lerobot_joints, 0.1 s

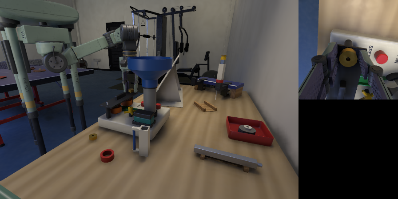R joints -83 110 84 109 69 90 34, 637 196 122, 0 0 -100, 88 48 0, 34. Torso joints 614. Base. Camera 1183 -251 313, -65 68 -34, 73 69 0
{"j1.pos": -83.0, "j2.pos": 109.9, "j3.pos": 83.5, "j4.pos": 109.0, "j5.pos": 69.0, "j6.pos": 89.6, "j7.pos": 34.4, "grip.pos": 28, "t1.pos": 614.2, "forward.pos": 0.0, "left.pos": 0.0, "turn_left.pos": 0.0}

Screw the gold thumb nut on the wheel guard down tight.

{"j1.pos": -82.9, "j2.pos": 109.3, "j3.pos": 83.1, "j4.pos": 108.9, "j5.pos": 69.4, "j6.pos": 90.2, "j7.pos": 38.5, "grip.pos": 14, "t1.pos": 614.1, "forward.pos": -0.1, "left.pos": -0.1, "turn_left.pos": 0.0}
